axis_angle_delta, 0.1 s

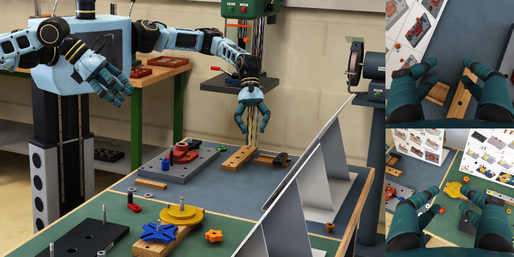R 510 -236 331, 56 49 -67, 66 -75 1, 34, tips 19 -25 131, 19 25 131, -19 25 131, -19 -26 131. L 519 301 140, 42 -36 -83, -76 -64 -11, 42, tips 19 29 131, 19 -29 131, -19 -29 131, -19 29 131. Base. Camera 1550 -1113 655, -65 71 -29, 73 68 3

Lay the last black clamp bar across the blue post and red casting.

right position: 0.0 0.0 0.0; rotation: 0.56 0.63 0.54 0.1; gripper: 3.3; thumb: 0.0 0.0 0.0; index: 0.0 0.0 0.0; middle: 0.0 0.0 0.0; ring: 0.0 0.0 0.0
left position: 2.9 6.3 -1.6; rotation: 0.81 0.35 -0.47 16.0; gripper: 4.2; thumb: 0.0 -0.1 0.0; middle: 0.0 0.0 0.0; ring: 0.0 0.0 0.0
base: 0.0 0.0 0.0
